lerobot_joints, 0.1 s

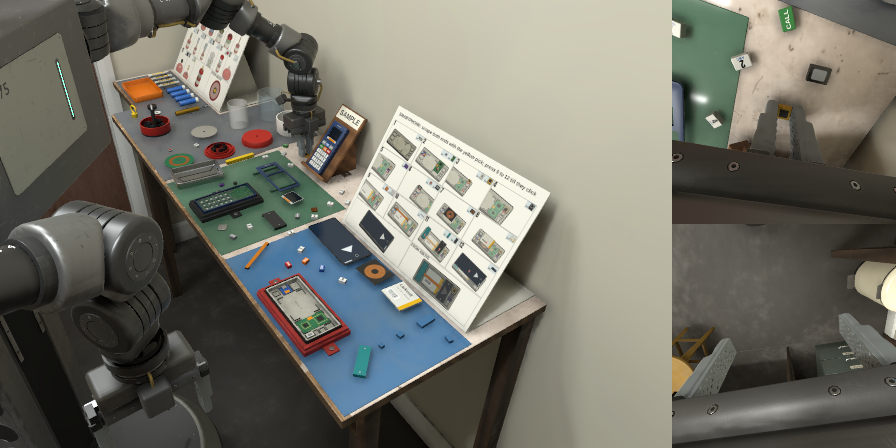R joints 110 51 -121 131 -70 0 -147, 400 -329 178, 0 0 -100, 73 68 0, 110. L joints 83 69 -123 68 -52 11 48, 411 668 14, 0 0 -100, 71 70 0, 14. Torso joints 785. Base. Camera 666 -714 797, -10 80 -60, 99 12 0
{"right_j1.pos": 110.3, "right_j2.pos": 50.6, "right_j3.pos": -121.4, "right_j4.pos": 130.9, "right_j5.pos": -69.9, "right_j6.pos": -0.1, "right_j7.pos": -146.5, "right_grip.pos": 100, "left_j1.pos": 83.0, "left_j2.pos": 69.4, "left_j3.pos": -122.6, "left_j4.pos": 68.0, "left_j5.pos": -52.2, "left_j6.pos": 11.5, "left_j7.pos": 47.8, "left_grip.pos": 13, "t1.pos": 784.9, "forward.pos": 0.0, "left.pos": 0.0, "turn_left.pos": 0.0}

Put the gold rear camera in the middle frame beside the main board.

{"right_j1.pos": 110.3, "right_j2.pos": 50.6, "right_j3.pos": -121.4, "right_j4.pos": 130.9, "right_j5.pos": -69.9, "right_j6.pos": -0.1, "right_j7.pos": -146.5, "right_grip.pos": 100, "left_j1.pos": 82.9, "left_j2.pos": 69.3, "left_j3.pos": -122.6, "left_j4.pos": 67.9, "left_j5.pos": -52.2, "left_j6.pos": 11.5, "left_j7.pos": 47.8, "left_grip.pos": 10, "t1.pos": 784.9, "forward.pos": 0.0, "left.pos": 0.0, "turn_left.pos": 0.0}
